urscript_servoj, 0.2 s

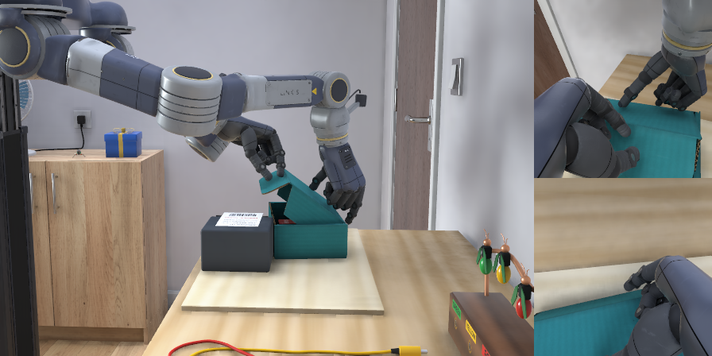R joints 15 75 -78 57 73 -78 82, 592 -19 99, -34 54 -77, 68 -42 -59, 58, tips 15 -3 125, 15 96 126, 6 44 74, -10 41 66, -21 39 60. L joints 3 51 -75 105 -3 -110 118, 475 -37 160, 40 -31 -86, -76 -64 -12, 5, tips 15 -33 124, 16 -61 126, 6 -44 75, -10 -41 66, -21 -39 60. Torso joints 573. Base. Camera 524 -1268 347, -5 99 -16, 100 5 0
servoj([0.2564, 1.3066, -1.3665, 0.9910, 1.2799, -1.3625, 1.4255]) # right
rq_move(101) # right
set_thumb([0.015, -0.003, 0.125]) # right
set_index([0.015, 0.096, 0.126]) # right
set_middle([0.006, 0.044, 0.074]) # right
set_ring([-0.010, 0.041, 0.066]) # right
set_little([-0.021, 0.039, 0.060]) # right
servoj([0.0599, 0.8901, -1.3175, 1.8330, -0.0458, -1.9112, 2.0528]) # left
rq_move(242) # left
set_thumb([0.015, -0.033, 0.124]) # left
set_index([0.016, -0.061, 0.126]) # left
set_middle([0.006, -0.044, 0.075]) # left
set_ring([-0.010, -0.041, 0.066]) # left
set_little([-0.021, -0.039, 0.060]) # left
set_torso([0.573])
set_base([0.000, 0.000, 0.0000])

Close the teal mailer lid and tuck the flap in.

servoj([0.2533, 1.3042, -1.3697, 1.0062, 1.2784, -1.3646, 1.3816]) # right
set_thumb([0.014, -0.003, 0.124]) # right
set_ring([-0.010, 0.041, 0.065]) # right
set_little([-0.021, 0.039, 0.059]) # right
servoj([0.0633, 0.8789, -1.3266, 1.8330, -0.0524, -1.9052, 2.0570]) # left
rq_move(241) # left
set_thumb([0.015, -0.032, 0.124]) # left
set_index([0.015, -0.062, 0.126]) # left
